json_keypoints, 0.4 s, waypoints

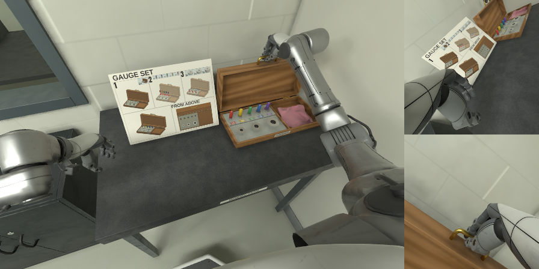R 789 -534 258, 43 0 -90, 90 0 43, 0, tips 17 42 134, 25 55 136, 7 53 135, -11 57 131. L 528 177 151, -1 0 -100, -82 57 0, 36, tips 14 -24 134, 25 -77 135, 6 -77 136, -11 -77 131. Base. Head -18 50. Camera 131 -25 670, 61 -20 -77, -31 -95 0
{"right": {"points": [737.6, -534.2, 366.7, 779.8, -533.7, 253.9, 797.9, -533.8, 262.5], "thumb": [17.2, 42.3, 133.8], "index": [25.1, 55.0, 135.9], "middle": [6.8, 52.7, 134.6], "ring": [-11.4, 57.4, 130.9]}, "left": {"points": [528.3, 177.7, 271.2, 504.5, 193.5, 151.3, 550.5, 161.4, 151.1], "thumb": [14.3, -24.4, 134.2], "index": [25.1, -76.6, 135.2], "middle": [6.3, -76.8, 135.6], "ring": [-11.5, -77.4, 131.4]}, "base": [0.0, 0.0, 0.000], "head": [-0.313, 0.874]}

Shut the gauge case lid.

{"right": {"points": [646.4, -534.5, 367.3, 700.0, -534.3, 259.4, 717.1, -534.4, 269.8], "thumb": [17.2, 55.5, 129.3], "index": [23.0, 45.7, 132.2], "middle": [6.4, 51.9, 133.1], "ring": [-11.4, 56.5, 130.5]}, "left": {"points": [526.9, 177.6, 271.9, 503.2, 193.4, 152.0, 549.2, 161.4, 151.8], "thumb": [14.3, -24.2, 134.1], "index": [25.1, -77.1, 136.0], "middle": [6.3, -77.2, 135.6]}, "base": [0.2, -0.2, 0.000]}
